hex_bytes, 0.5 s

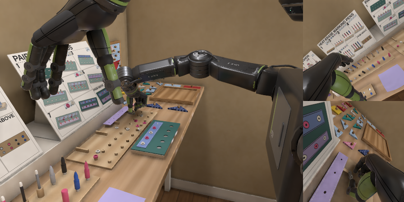R -78 420 993, 0 100 0, 38 0 93, 8, tips 18 30 107, 18 63 108, 6 43 74, -10 40 66, -21 39 59. L -104 108 335, 0 100 0, 94 0 -33, 96, tips 15 12 123, 21 -106 124, 4 -106 125, -13 -107 122, -28 -104 102. Base. Camera 435, 0 34 94, 100 0 0

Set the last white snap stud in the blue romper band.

8097C284C800800800EA7800800800800800800800800800800800800800800800800800800800800800000800800800800800800800800800800800800800800800800800800
